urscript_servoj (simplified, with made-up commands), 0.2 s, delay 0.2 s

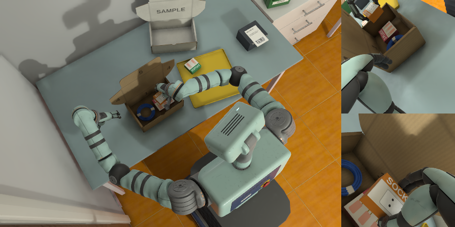R joints 78 27 -56 98 73 -109 101, 544 24 905, 0 -1 -100, 99 17 -1, 49, tips 13 8 104, 18 69 105, 3 69 105. L joints 59 42 -5 66 125 -142 -13, 573 321 897, -7 17 -98, -7 98 18, 81, tips 13 27 93, 18 -106 94, 4 -105 95. Torso joints 194. Base. Camera 23 306 2256, 29 -18 -94, -58 -82 -2
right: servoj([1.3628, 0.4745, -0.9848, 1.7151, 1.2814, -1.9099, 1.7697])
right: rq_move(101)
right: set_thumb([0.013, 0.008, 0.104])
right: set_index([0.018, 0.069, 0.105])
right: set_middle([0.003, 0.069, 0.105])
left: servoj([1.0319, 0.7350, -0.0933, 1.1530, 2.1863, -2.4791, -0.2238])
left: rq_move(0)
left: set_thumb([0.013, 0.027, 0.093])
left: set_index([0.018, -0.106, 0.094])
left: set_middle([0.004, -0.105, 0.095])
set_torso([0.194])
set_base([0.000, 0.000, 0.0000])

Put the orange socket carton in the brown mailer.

right: servoj([1.4940, 0.1600, -1.0370, 1.3300, 1.2004, -1.9213, 1.9133])
right: rq_move(147)
right: set_thumb([0.014, 0.019, 0.104])
right: set_index([0.018, 0.063, 0.104])
right: set_middle([0.003, 0.064, 0.105])
left: servoj([1.0316, 0.7351, -0.0935, 1.1542, 2.1873, -2.4789, -0.2226])
left: set_thumb([0.013, 0.026, 0.093])
left: set_index([0.018, -0.105, 0.094])
set_base([0.000, 0.000, -0.0002])
